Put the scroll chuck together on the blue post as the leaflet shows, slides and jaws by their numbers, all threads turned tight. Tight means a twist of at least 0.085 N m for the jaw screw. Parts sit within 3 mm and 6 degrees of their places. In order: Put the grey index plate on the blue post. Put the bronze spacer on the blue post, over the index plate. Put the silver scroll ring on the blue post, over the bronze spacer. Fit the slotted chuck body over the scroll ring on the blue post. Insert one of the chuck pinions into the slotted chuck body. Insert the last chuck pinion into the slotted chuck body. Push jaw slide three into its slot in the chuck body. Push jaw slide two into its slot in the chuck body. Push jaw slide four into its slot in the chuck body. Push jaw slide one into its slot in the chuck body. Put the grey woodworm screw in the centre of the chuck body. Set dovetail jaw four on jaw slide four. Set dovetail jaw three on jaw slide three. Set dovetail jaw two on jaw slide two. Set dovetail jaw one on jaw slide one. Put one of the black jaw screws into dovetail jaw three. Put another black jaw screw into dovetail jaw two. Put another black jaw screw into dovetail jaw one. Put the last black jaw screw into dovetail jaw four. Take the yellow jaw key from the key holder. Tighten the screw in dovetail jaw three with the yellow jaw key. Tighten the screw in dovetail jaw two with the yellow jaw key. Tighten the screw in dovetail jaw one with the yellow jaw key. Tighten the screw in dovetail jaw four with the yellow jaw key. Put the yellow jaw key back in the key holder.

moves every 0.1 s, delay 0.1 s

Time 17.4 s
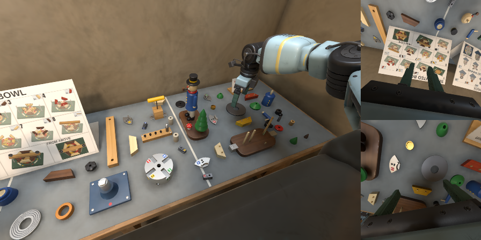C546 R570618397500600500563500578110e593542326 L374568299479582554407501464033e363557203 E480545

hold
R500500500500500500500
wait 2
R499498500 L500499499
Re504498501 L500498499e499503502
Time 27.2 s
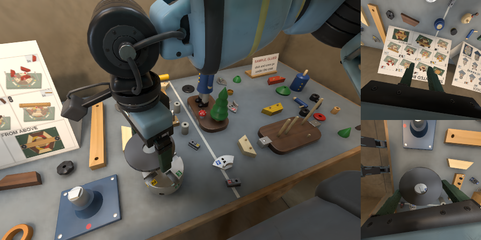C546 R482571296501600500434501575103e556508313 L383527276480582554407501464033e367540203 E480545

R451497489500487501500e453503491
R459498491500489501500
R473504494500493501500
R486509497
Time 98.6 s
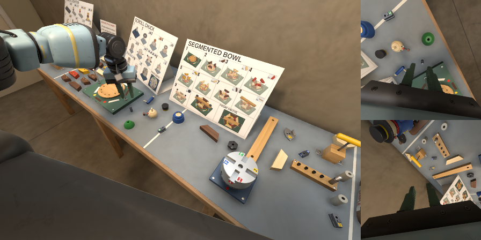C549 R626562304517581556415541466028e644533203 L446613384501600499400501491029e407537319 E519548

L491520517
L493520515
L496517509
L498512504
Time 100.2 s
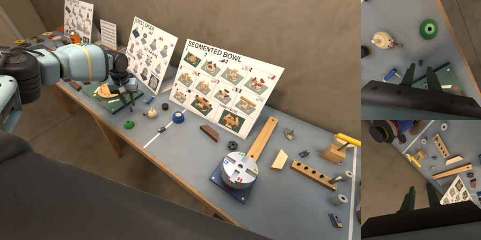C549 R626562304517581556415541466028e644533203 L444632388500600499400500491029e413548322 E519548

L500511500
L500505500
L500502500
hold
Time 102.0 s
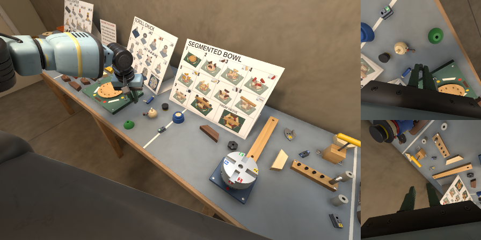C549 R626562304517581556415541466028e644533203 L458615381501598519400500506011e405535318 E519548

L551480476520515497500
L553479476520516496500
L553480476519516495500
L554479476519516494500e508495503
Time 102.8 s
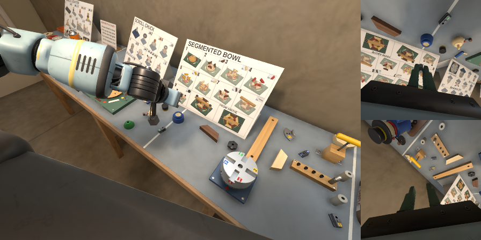C548 R622562306522584549411538474028e643529211 L504597361536569563413500550011e411531320 E519548

R461499522490531506500 L554475476518516488500e519511508
R457503522489533508500 L553479474517516488500e521516509
R456499523491534510500 L554474473516516486500e523517508
R456501522492535512500 L554478471514516486500e525521509
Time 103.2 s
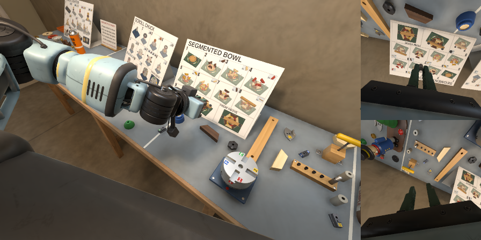C549 R605562315529593523405526515028e632516239 L528586349562543565427501569011e420536324 E519548

R454500523494535512500 L554477471514516485500e528523507
R453499524496534513500 L553477471514516484500e528523506
R453499525497534514500 L550478472512515484500e528524504
R454501525498534514500 L543483476509513486500e525525502
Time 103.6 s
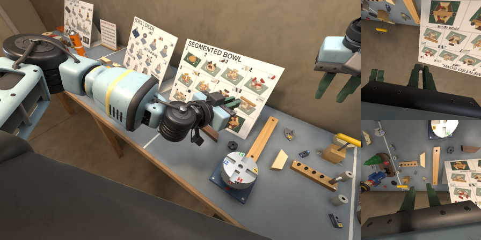C549 R585562325517598502421513560028e617513259 L551576336583514554445501584011e432546327 E519548

R455499525501533513500 L535487481508511489500e520522500
R462504522502528511500 L521499488505507493500e513519499
R471510517502521508500 L509508494502503496500e507515499
R484514510502512505500 L503508498e503509499
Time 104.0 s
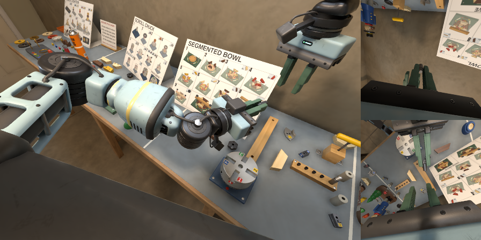C549 R568564334502600499451502587028e606515269 L561574330589500546454500589011e439554327 E519548

R495514504
R501509500
R501504500
hold
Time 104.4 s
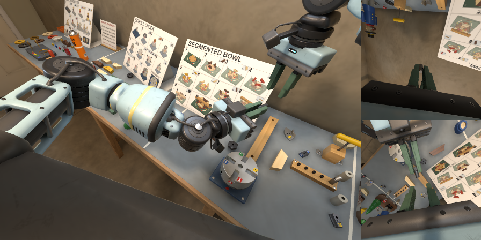C549 R567568336500600500455500589028e607517270 L561575330589500546454500589011e439554327 E519548

hold
hold
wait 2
R495508495
R491517492499500500500
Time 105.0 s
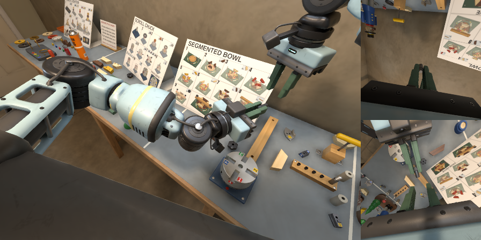C549 R566568335500600501455500589028e607517270 L561575330589500546454500589011e439554327 E519548

R492519493
R495516496
R498513498
R499511499
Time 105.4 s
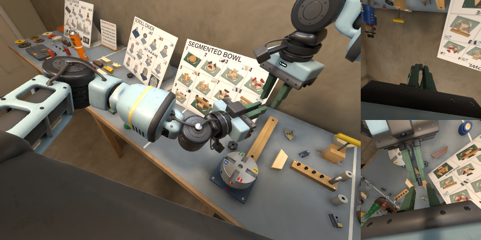C549 R563576333500600499454501589028e608520270 L561575330589500546454500589011e439554327 E519548

hold
R500502500
hold
hold
R500500500500500500472
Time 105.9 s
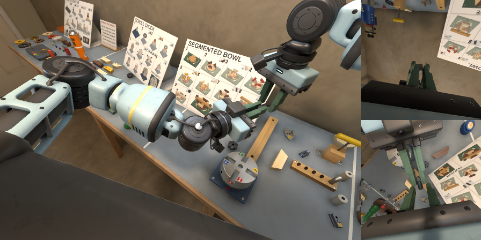C549 R563578333500600500455500589028e608521270 L561575330589500546454500589011e439554327 E519548

hold
hold
hold
hold
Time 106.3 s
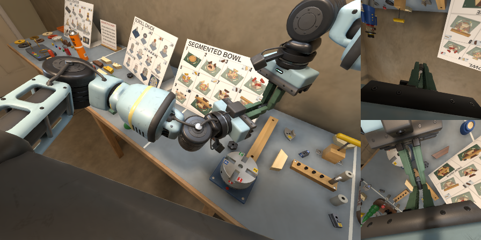C549 R563578333500600500455500589010e608521270 L561575330589500546454500589011e439554327 E519548

hold
hold
hold
L500500500500500500517
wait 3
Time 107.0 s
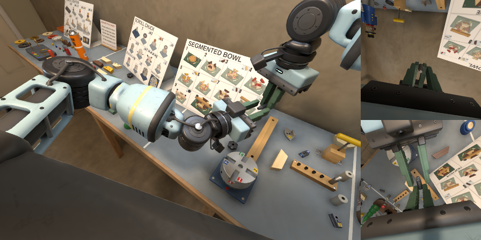C549 R563578333500600499454500589010e608521270 L561575330589500546454500589028e439554327 E519548

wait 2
R512500506500498500500 L487499499500499502500
R521502510500494500500 L473498500499499505500
R509508502500483500500 L461495506498498509500e465472499
R490513491501471500500e504505499 L454493511497496513500e459460495
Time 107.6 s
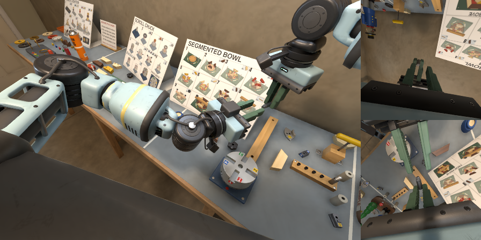C549 R569579335500600499448500586010e610523270 L553575330588505547453499589028e430549326 E519548

R481515485501464500500e502504500 L450492514496496514500e456457490
R479514484500463500500 L449492515496496514500e456456485
R479517485500464500500 L450494515496496515500
R479515486500464500500 L450492515496496515500
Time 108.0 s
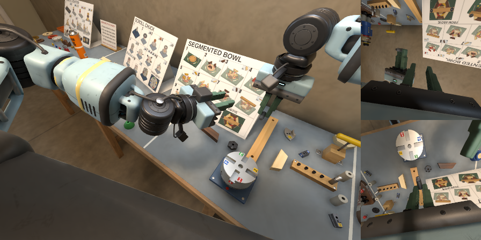C549 R561585328500600500412500548010e611526270 L532571336582525551450492586028e411531320 E519548

R480515485500464500500 L450491514496496515500e463461471
R479516484500463500500 L450492514496495515500e465467470
R479515484500463500500e496506504 L450492515497495515500e465478469
R479517484500464500500 L450494515497496515500e465490471
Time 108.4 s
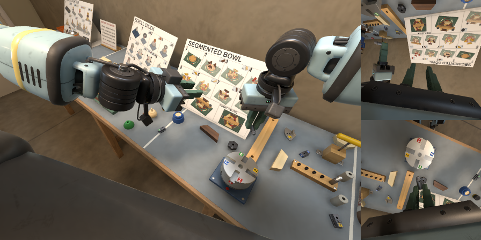C549 R551593321500600500401500487010e609530272 L507568344569548554446484583028e394518307 E519548

R479513485501464500500 L450491515497496515500e467499473
R479517484500464500500 L449494515497496515500e470510477
R479515485500464500500 L450492515498496515500e473515478
R479517485499464500500 L449493515497496516500e478520484
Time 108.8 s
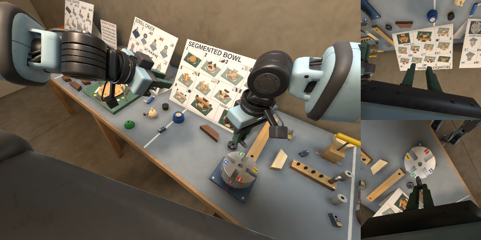C549 R543599316500600501418500443010e607534275 L488565350556561556446476580028e381522297 E519548

R479516485500463500500 L449493516497496516500e482518486
R479513485501463500500 L448490516498496516500e485513487
R480515484500464500500 L448491516498496516500e489510490
R480517484500464500500 L449493515498496515500e492507491
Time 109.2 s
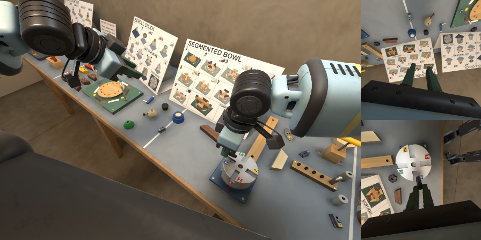C549 R534605308499600500460500408010e603537278 L465561356537574556448467578028e374528290 E519548

R480518485500465500500 L455495514498496513500
R481521486500468500500 L463497512499496511500
R488529492500480500500 L477504507499497508500
R496534497500492500500 L490508503
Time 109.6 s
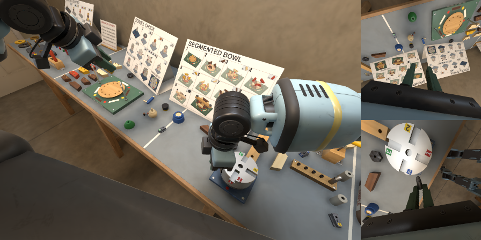C549 R526614302499600500508500400010e598543281 L448560361520581556450460577028e372530288 E519548

R500529500 L497507502
R500518501
R500508500 L500500500
R500503499
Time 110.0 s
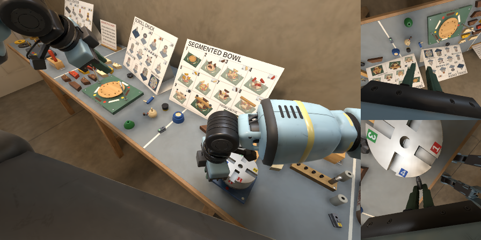C549 R525625302499600500511500401010e596549281 L446562361518581555450459576028e372531287 E519548

hold
hold
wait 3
R501500501
R504500502
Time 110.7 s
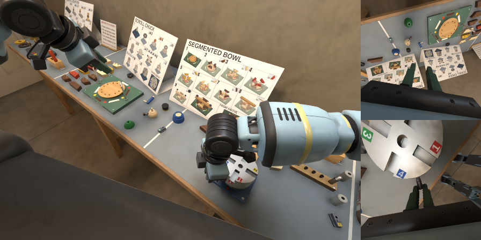C549 R525625302499600500511500401010e597549281 L446562361518581555450459576028e372531288 E519548

R505499502
R505499502500501500500
R505499501
R505500501
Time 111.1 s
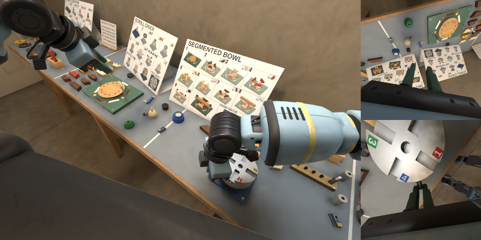C549 R528625303499600500510500401010e598549280 L446562361518581555450459576028e372531288 E519548

R505500500
R506500500
R506500501e504496499
R505500501
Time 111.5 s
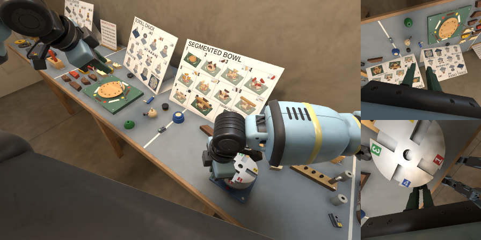C549 R530625303499600500510500401010e600548279 L446562361518581555450459576028e372531287 E519548

R505500500
R506500500
R506500501
R505500501
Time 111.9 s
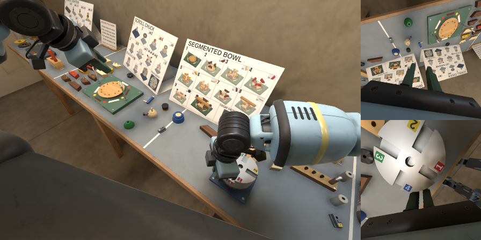C549 R532625303499600500510500401010e602547278 L446561361518581555450459576028e372531287 E519548

R503500501
R502500500
hold
R500500500
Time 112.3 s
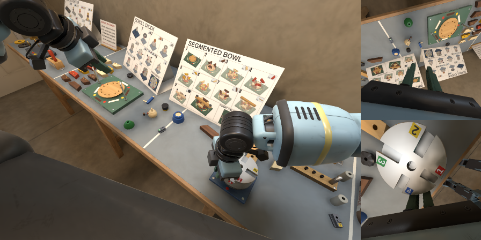C549 R533625303499600500510500401010e603547278 L446562361518581555450459576028e372531287 E519548

hold
R500500500500500500510
hold
hold
hold
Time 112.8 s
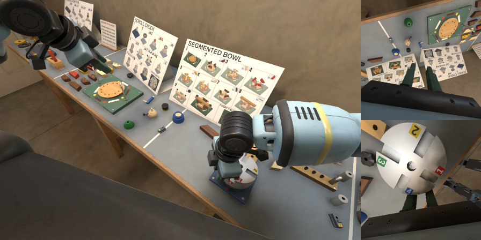C549 R533625303499600500510500401020e603547278 L446562361518581555450459576028e372531287 E519548

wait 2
R494500498
R490500495
R493500491
R500500489
R505500492
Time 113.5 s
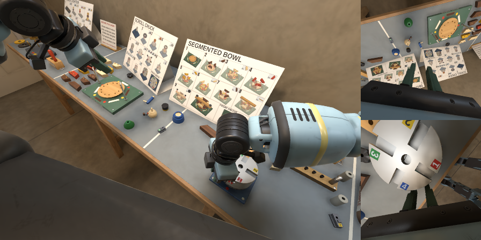C549 R531625300499600500510500401020e602548278 L446562361518581555450459576028e372531287 E519548

R507500497
R506500500
R504500501
hold
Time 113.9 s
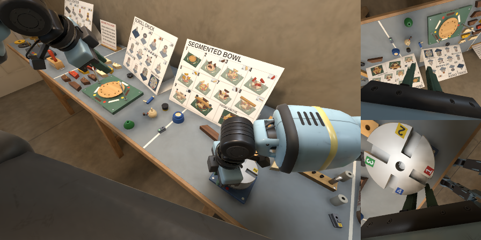C549 R533625299499600500510500401020e604548277 L446562361518581555450459576028e372531287 E519548

hold
hold
R497488500 L510510500496498502503
R494475499 L520521501491496503500
R499462500501500500500e501475499 L529530501487495504500e530477530
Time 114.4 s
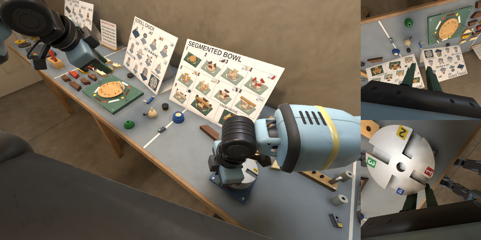C549 R532619299499600500510500401020e604545278 L451566361515585551449463577031e376528292 E519548

R509455500502500499500e509470493 L534535501485494504500
R526459501504500498500e522472483 L537536501485493504500
R540469501507500498500 L538536501485493504500
R548474501508500497500 L538536501484493503500
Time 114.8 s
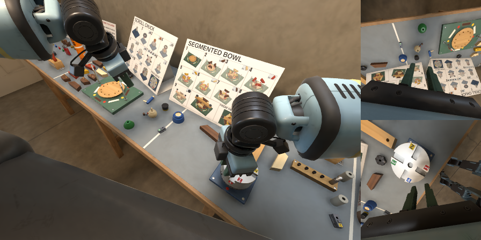C549 R539604299501600505510505401020e613533271 L464580361507594534444476579031e394520308 E519548

R550475501508500497500 L537536501484493503500
R549475501508500497500 L534538501486494502500
R549475501509500496500e531488458 L532541501487495501500e543515522
R549474502509500496500e527489457 L526545501489495501500
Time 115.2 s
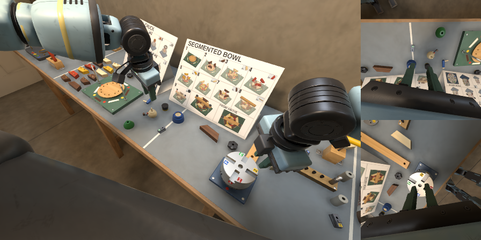C549 R560593300505598518510517402020e628528254 L480597361502599511437492577031e414524320 E519548

R549474502508500497500e526495455 L520546501492496501500
R549475501508500497500e523499455 L513544500495498500500
R549474501509500496500e520500454 L507537500
R548474501509500496500e516502456 L502527501
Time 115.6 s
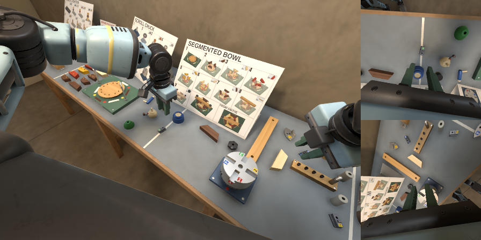C549 R582582301509595530512529405020e638527234 L488616361500600500433501574031e425534325 E519548

R548474501509500497500 L500517501
R549475501508500497500 L499510500500500500500
R549474501508501496500
R549474501509501496500
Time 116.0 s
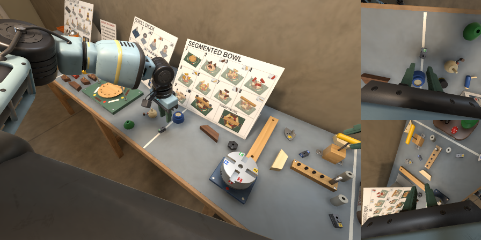C549 R603570302513590543513541410020e643530216 L489623361501600500433501574031e426537325 E519548

R548475501509500497500
R543478501508500497500
R535483501506500498500
R523495501504500498500
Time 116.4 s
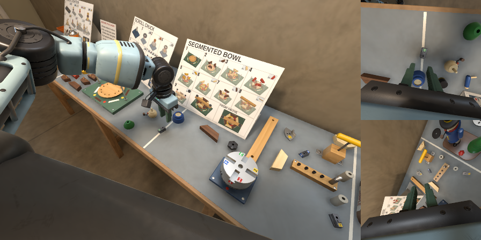C549 R622561302517583553515551415020e644534205 L489623362501600500433501574031e425537325 E519548

R511506501
hold
hold
R500500500
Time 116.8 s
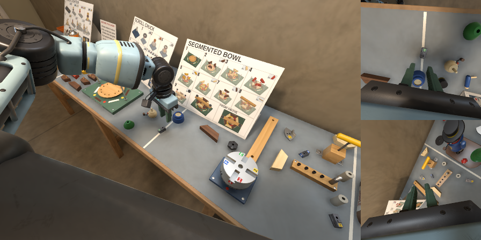C549 R627561302518581555516553417020e645535203 L489623361501600500433501574031e426537325 E519548

hold
L500502500
L497512498
L495522497499501500500
L494527497499502500500
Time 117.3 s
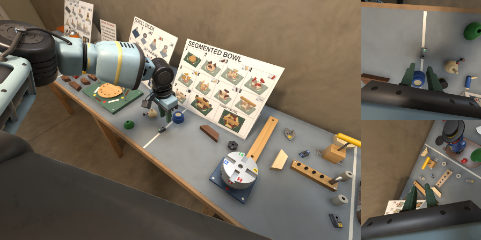C549 R627561302518581555516553417020e645535203 L488626361501600500433501574031e425540325 E519548

L496526498
L498520499
L499513500
L500506500
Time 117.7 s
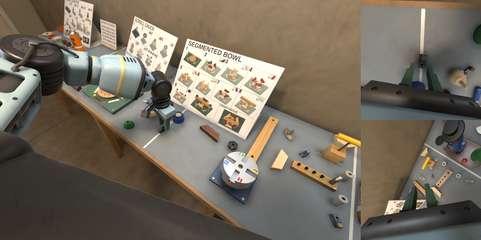C549 R627561302518581555516553417020e645535203 L487636360501600499434501575031e426545326 E519548

hold
hold
hold
L500500500500500500469
hold
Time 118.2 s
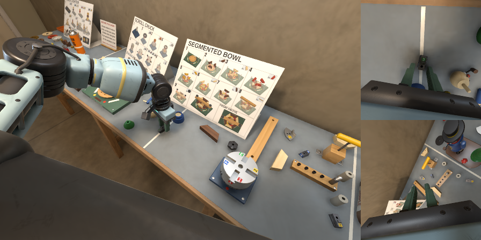C549 R627561302518581555516553417020e645535203 L487637360501600499434501575031e426545326 E519548

hold
hold
hold
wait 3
L500485500e498489499
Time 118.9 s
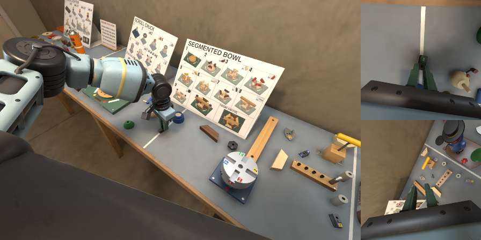C549 R627561302518581555516553417020e645535203 L487637360501600499434501575013e426545326 E519548

L502470499e495480498
L512462494e500477499
L523467486500499500500e508481500
R500500500 L536474482500498500500e520485502
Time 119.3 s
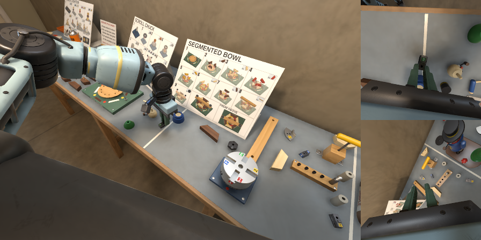C549 R627561302518582555516553417020e645535203 L492623357501600500434501575013e426536325 E519548

L544483478500497500500e530490502
L548491475500497500500e535494502
L549489476500497500500e537494501
L547491476500496500500e539496500
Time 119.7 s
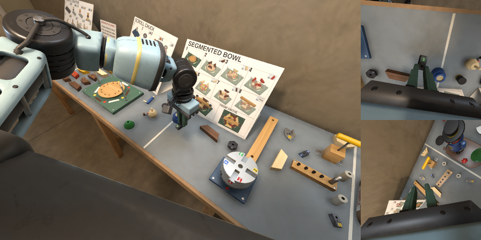C549 R627562302518582555516553417020e645535203 L512617347501600499431501572013e441533326 E519548

L548489476500496500500e539495497
L549488476500497499500e541496494
L548491476500497500500e542498492
L548490476501497500500e542498490
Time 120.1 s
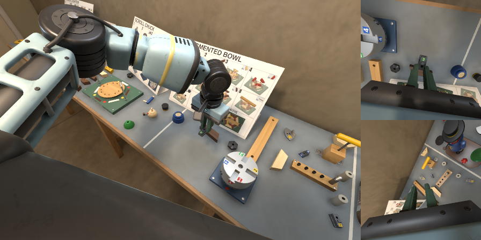C549 R627561303518581555516553417020e645535203 L533613336501600499427501568013e459531324 E519548

L548490476501497500500e542500488
L548489476500497499500e542500485
L547490476500497499500e542501482
L542492479
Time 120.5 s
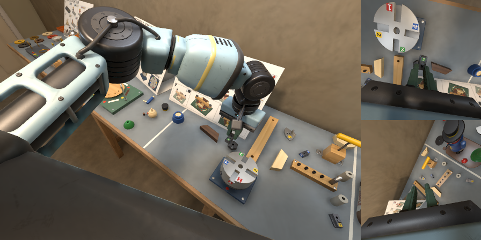C549 R627561303518581555516553417020e645535203 L554609326502600499424502565013e477531318 E519548

L535495483501498500500
L523503490
L510509495
L502508499
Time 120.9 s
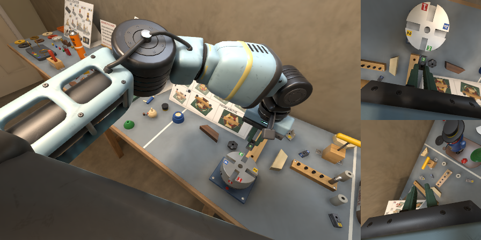C549 R627562303518581555516553417020e645535203 L564609320501600500423501563013e487535313 E519548

hold
L500500500
hold
hold
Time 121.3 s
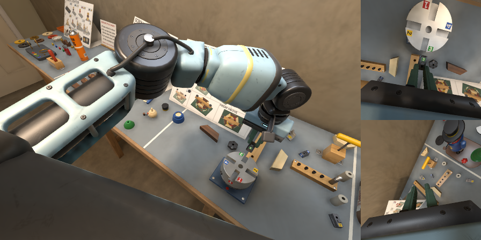C549 R627562303518581555516553417020e645535203 L564610320502600500423501563013e487535313 E519548

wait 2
L501506498
L502511496500501500500
L502512496
L500508498
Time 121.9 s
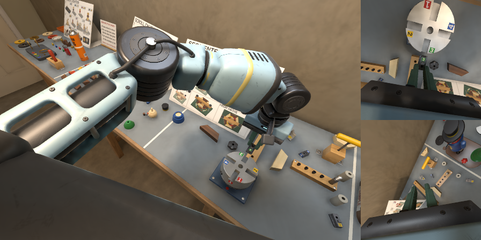C549 R627562303518581555516553417020e645535203 L565613319501600500423501564013e488537313 E519548

L499504500
hold
L500500500
hold
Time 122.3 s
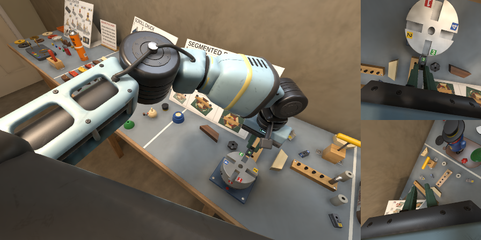C549 R627562303518581555516553417020e645535203 L565615319502600500423501564013e488538313 E519548

hold
L499500498
L499500497
L499500498
L499501499
